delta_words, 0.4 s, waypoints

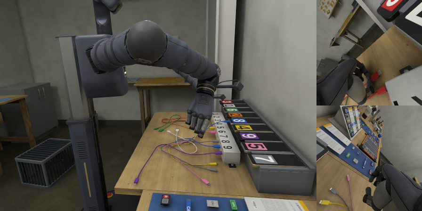R 124 285 606, -19 98 5, -28 0 -96, 6, tips 17 32 106, 18 62 108, 6 44 74, -10 40 66, -21 39 59. L 231 432 1171, -19 98 0, 1 0 -100, 0, tips 18 -38 107, 19 -52 108, 6 -43 65, -10 -40 58, -21 -40 53. Base. Camera 432, -1 28 96, 100 5 0

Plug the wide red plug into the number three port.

R right 0 open 1t500499500i500500500m500500499r500500500l500500500 L left 8 up 12 away 3t502487491i503512492m500499497r500499498l500499499 B500500500
